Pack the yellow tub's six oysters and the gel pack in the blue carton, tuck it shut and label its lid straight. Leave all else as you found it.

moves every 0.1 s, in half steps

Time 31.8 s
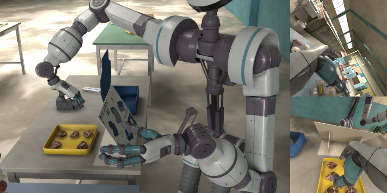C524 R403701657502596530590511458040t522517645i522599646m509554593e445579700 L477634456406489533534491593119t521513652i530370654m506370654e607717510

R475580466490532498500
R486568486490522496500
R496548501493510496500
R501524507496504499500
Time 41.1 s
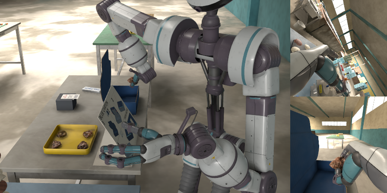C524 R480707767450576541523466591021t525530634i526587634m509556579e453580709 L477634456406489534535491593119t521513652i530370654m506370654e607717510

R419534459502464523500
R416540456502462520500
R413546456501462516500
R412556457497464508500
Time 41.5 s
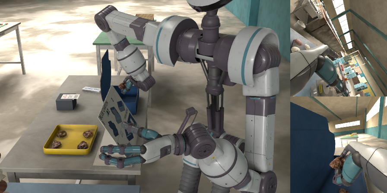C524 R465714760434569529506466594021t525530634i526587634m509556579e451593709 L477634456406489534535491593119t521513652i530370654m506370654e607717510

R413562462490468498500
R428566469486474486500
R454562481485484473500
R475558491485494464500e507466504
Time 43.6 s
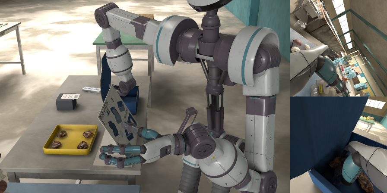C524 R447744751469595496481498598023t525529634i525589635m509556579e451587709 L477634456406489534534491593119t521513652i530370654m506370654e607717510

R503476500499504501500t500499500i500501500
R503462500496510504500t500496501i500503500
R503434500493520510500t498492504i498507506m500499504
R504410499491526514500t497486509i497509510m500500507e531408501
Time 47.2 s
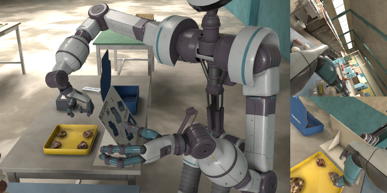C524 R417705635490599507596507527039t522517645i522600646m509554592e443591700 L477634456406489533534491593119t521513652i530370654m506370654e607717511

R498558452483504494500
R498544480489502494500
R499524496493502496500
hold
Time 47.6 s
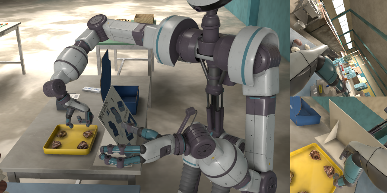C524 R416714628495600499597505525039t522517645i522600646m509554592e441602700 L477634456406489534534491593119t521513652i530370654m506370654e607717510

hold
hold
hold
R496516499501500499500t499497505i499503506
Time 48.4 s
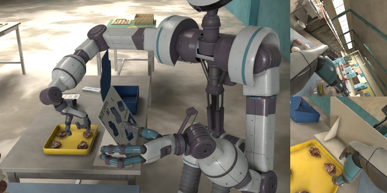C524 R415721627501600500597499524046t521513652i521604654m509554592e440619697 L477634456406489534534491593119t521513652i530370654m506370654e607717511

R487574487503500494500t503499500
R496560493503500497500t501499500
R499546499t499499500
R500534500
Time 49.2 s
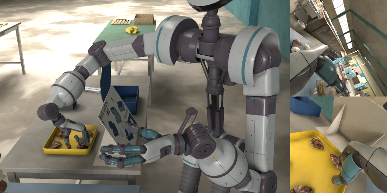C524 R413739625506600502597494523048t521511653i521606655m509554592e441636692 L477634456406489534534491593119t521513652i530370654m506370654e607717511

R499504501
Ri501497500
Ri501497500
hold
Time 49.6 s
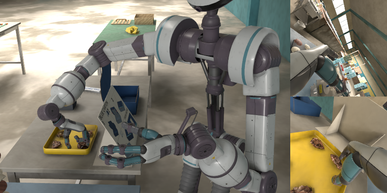C524 R413740625506600502597494523048t521511653i521605654m509554592e441636692 L477634456406489534535491593119t521513652i530370654m506370654e607717511

R493502501i501497500
R483502503
R470502504i501497500
R463502505
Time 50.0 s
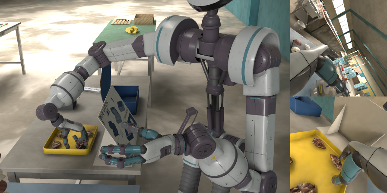C524 R411740625506600502597494523048t521511653i521604654m509554592e441637691 L477634456406489534534491593119t521513652i530370654m506370654e607717511

R462502506i501497501
R465500506
R474490505i500498501
R489470503i500499500
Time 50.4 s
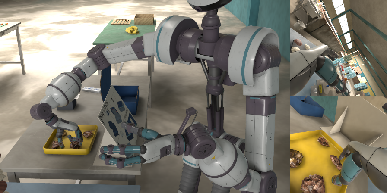C524 R404739626506600501597494523047t521511653i522603655m509554592e440639689 L477634456406489533534491593119t521513652i530370654m506370654e607717511

R507448504498500507500
R530428510496500513500i500501499
R542428515495500515500i499502500
R539444515496500513500
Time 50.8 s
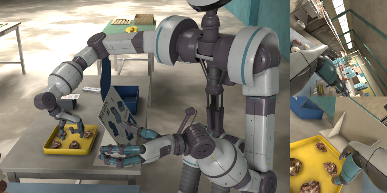C524 R407727628498600500597502523047t521511653i522603655m509554592e440622697 L477634456406489534535492593119t521513652i530370654m506370654e607717510

R527470508497500506500
R511488503499500501500
hold
hold
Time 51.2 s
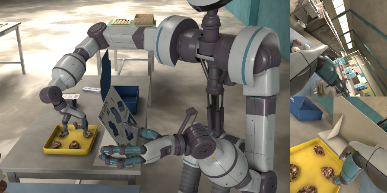C524 R411723629495600499597505523047t521511653i521604655m509554592e441613699 L477634456406489533534491593119t521513652i530370654m506370654e607717511

hold
R500498500
hold
hold
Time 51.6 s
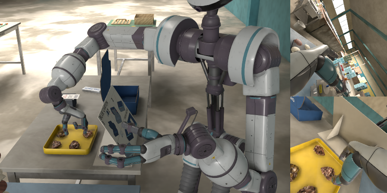C524 R411723629495600499597505523047t521511653i521604655m509554592e441613699 L477634456406489534535491593119t521513652i530370654m506370654e607717511

R499500501
hold
hold
hold
R493512501500494500500
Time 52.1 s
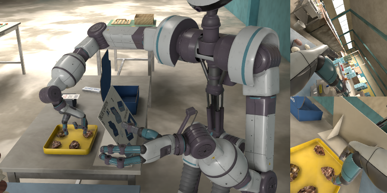C524 R410723629495600499597505523047t521511653i521604655m509554592e441613699 L477634456406489534535491593119t521513652i530370654m506370654e607717511

R487530501500488500500
R482552501500484500500
R479564501500484500500
R484564501501488501500
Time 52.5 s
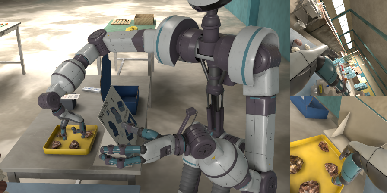C524 R407731630496600498595505532047t521511653i521604655m509554592e441624697 L477634456406489534534491593119t521513652i530370654m506370654e607717511

R494554500
R500540500
R501528501
R500516500500500500500
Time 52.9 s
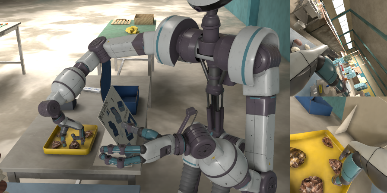C524 R406740630495600498594505534047t521511653i521604655m509554592e441632695 L477634456406489534534491593119t521513652i530370654m506370654e607717510

hold
R500504500
hold
hold
R500510500t500503497i500498495
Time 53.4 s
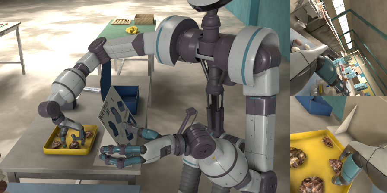C524 R406741630496600499594504534047t521511653i521604655m509554592e441632694 L477634456406489534534491593119t521513652i530370654m506370654e607717511

R499518499t501507490i501494489
R499524499t503510483i503491485
R496524499t502509483i503489485
R497516500t501508489i502491491
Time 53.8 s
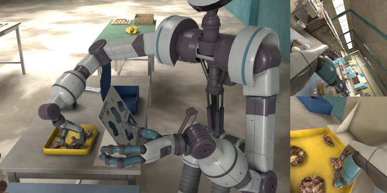C524 R406745630496600498594504534032t524522638i524594639m509554592e442635693 L477634456406489534534491593119t521513652i530370654m506370654e607717511

R500508500t500508496i501496498
Rt500504498i499501502
Rt501505498i500498501m500500498
Rt501507498i501494500m500499496
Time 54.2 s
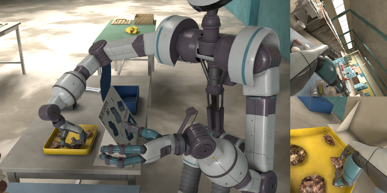C524 R406745629495600498594505534028t524525634i524593638m509554592e442636693 L477634456406489534534491593119t521513652i530370654m506370654e607717511

R499504501
Ri501494499m500500496
Rm500500496
hold
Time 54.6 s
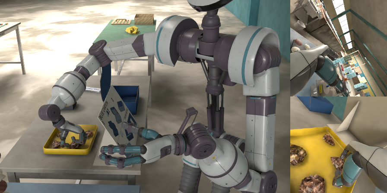C524 R406745630496600498594505534028t524525634i524593637m509554587e442636693 L477634456406489534535491593119t521513652i530370654m506370654e607717511

Rm500500496
hold
R500502500m500500496
R500498500
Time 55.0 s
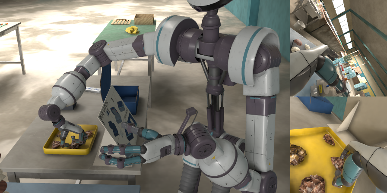C524 R406745630496600498594505534028t524525634i524593637m509554583e442636693 L477634456406489534535491593119t521513652i530370654m506370654e607717511

R500488500499500501500m500501497
R499474501494498503500
R501452504489496505500
R504428507484492507500i500493498m500501498
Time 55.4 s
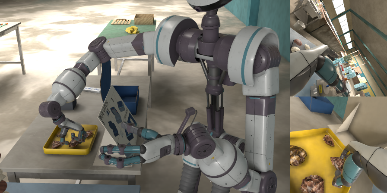C524 R406741630494600495593508535028t524525634i524593638m509555580e441629696 L477634456406489534535491593119t521513652i530370654m506370654e607717510

R507408519484494507500
R512398536491496506500
R517400553500500503500
R521406565507502502500
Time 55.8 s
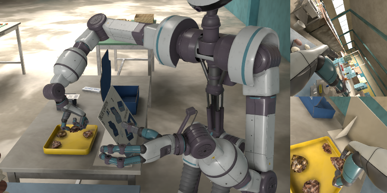C524 R408722636488599489592515537029t524525634i524593637m509556578e441597700 L477634456406489534535491593119t521513652i530370654m506370654e607717511

R523414575513506499500e517358492
R523418581518508499500e526378495
R525422584521508499500e527392491
R525426587524508499500e527398485
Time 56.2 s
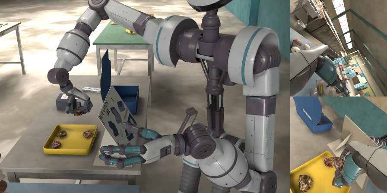C524 R413705652487599500593512535029t524525634i524593637m509556578e446570698 L477634456406489534535491593119t521513652i530370654m506370654e607717510

R527430585526510498500
R527432585527510496500
R528432587527508496500
R532434588528506495500
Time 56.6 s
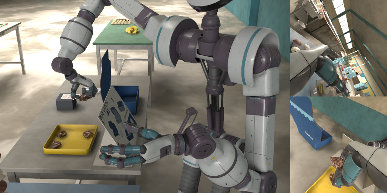C524 R418691670489598518595505531029t524525634i524593637m509556578e452552695 L477634456406489534535491593119t521513652i530370654m506370654e607717510

R537438587528504495500e525430474
R539438587528502495500e523434469
R544440586528500492500e520438469
R547442583527498491500e519448471
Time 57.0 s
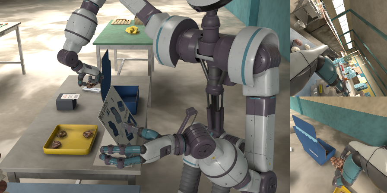C524 R426678688493593536596496529029t524525634i524593637m509556578e457538689 L477634456406489534534491593119t521513652i530370654m506370654e607717511

R554446582528492489500e515450466
R559454582529488486500e511456462
R565460582527484485500e505462462
R569472583526480483500
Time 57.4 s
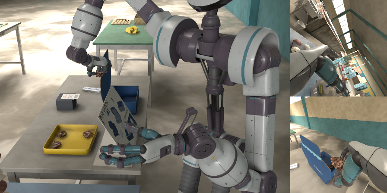C524 R438668705496585552592483535029t524525634i524593637m509556578e460529683 L477635456406489534534491593119t521513652i530370654m506370654e607717511

R568488587520472483500
R565510593514468483500
R561530594507464485500
R554544593503464486500
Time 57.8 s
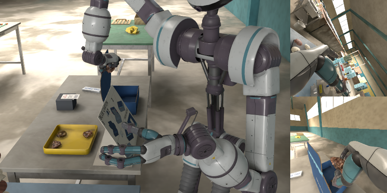C524 R450667721494580559582470548029t524525634i524593637m509556578e459527679 L477634456406489534535491593119t521513652i530370654m506370654e608717511

R547554589499462487500
R542562587496462487500
R538566583492462489500
R535570580490462490500
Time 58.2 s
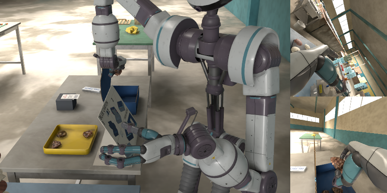C524 R459680741486583554562465570029t524525634i524593637m509556578e453536682 L477634456406489534535491593119t521513652i530370654m506370654e608717511

R531574578487462490500e487562544
R531578578487462490500
R530582577486462491500
R528586575485464490500
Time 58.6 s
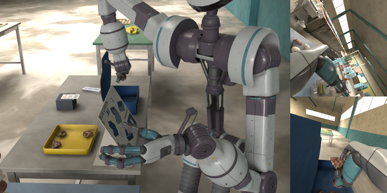C524 R465695757479588542539468587029t524525634i524593637m509556578e450549691 L477634456406489534535491593119t521513652i530370654m506370654e607717510

R527588574485466490500e495588552
R526590573486466488500e498594552
R526596567487470490500e496602548
R523600561487474490500e495608541
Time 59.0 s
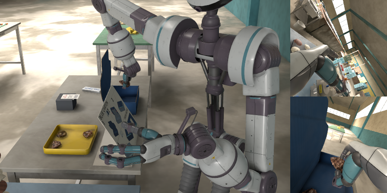C524 R470713771478594527516476596029t524525634i524593637m509556578e449568701 L477634456406489534535492593119t521513652i530370654m506370654e607717510

R518606547487482490500
R511608528489490488500
R508600511493498490500
R506580503496500493500
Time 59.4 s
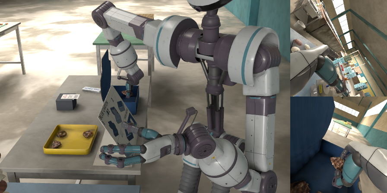C524 R473734778483597518506483598029t524525634i524593637m509556578e448588706 L477634456406489534535491593119t521513652i530370654m506370654e608717510

R503558500497502494500
R501536499
R501520499499502499500
R500508500
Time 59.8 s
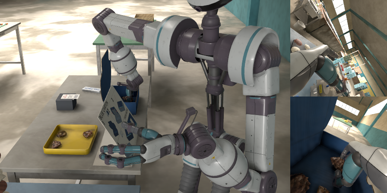C524 R474743778485597517507484599029t524525634i524593637m509556578e448595707 L477634456406489534535491593119t521513652i530370654m506370654e607717510

hold
hold
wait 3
R501502499
hold
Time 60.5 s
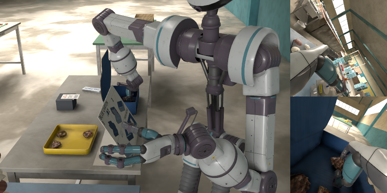C524 R474743778485598516507484599029t524525634i524593637m509556578e448596707 L477634456406489534534491593119t521513652i530370654m506370654e607717511

hold
hold
R500498500t500503499i500497499
Rt500499500i500499500
R501494499i500501501
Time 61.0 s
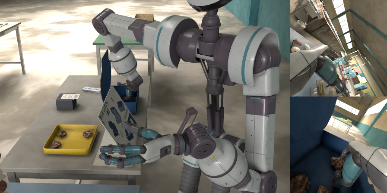C524 R474743778485598516507484599030t524524634i524593637m509556578e448596707 L477634456406489534534491593119t521513652i530370654m506370654e607717511

R501488499t500499500i500501502
R501474499501498499500t500499500i499501503
R500460500504498499500t498495507i498504507m500499505
R500434497509498497500t496493511i498506510m500499507
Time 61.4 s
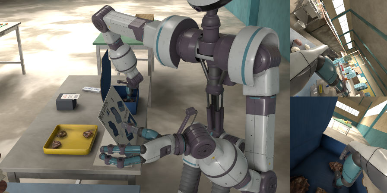C524 R474738778486597518506483598032t524523635i523595641m509555579e448591706 L477634456406489533534491593119t521513652i530370654m506370654e607717511

R499412493510498496500t498494509i499504506m500501509e504418487
R496394479513504499500t497498505i500501501m500500508
R494394462513510502500t500500501m500500507
R490400440514518503500i500500499m500499505
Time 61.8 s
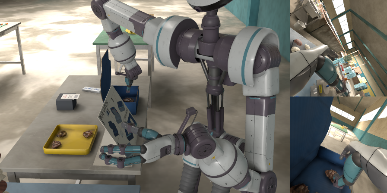C524 R473716772487595528510473596039t521518645i522599646m509555591e448573702 L477634456406489533534491593119t521513652i530370654m506370654e607717511

R486410428514524506500e504404460
R483422416514530509500t501499500e508414462
R483432411514534512500
R482442406513536513500
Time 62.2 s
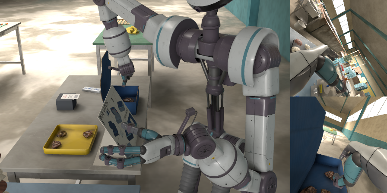C524 R471702758488591539528466590039t522517645i522599646m509554592e449555694 L477635456406489533534491593119t521513652i530370654m506370654e607717511

R479448403511538514500
R473450403510538513500e513448476
R469452402510538513500e517452483
R464454402507536513500e520456486
